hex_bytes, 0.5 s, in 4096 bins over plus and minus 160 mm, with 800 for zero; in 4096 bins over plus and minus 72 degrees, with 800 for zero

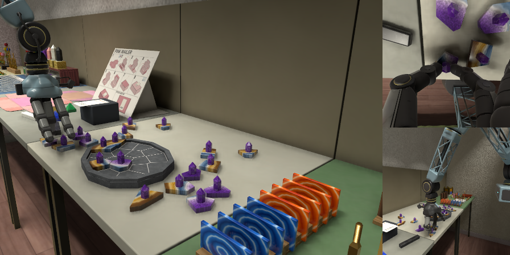R -440 280 880, 3 100 -3, 66 -4 -75, 13, tips 0 -19 176, 30 120 161, 0 17 178, -30 124 157. Base. Camera 1171, 0 29 96, 100 -1 0

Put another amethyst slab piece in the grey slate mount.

8378D1631800806781FFF8008927B780076C88580071878A80077487B800800800
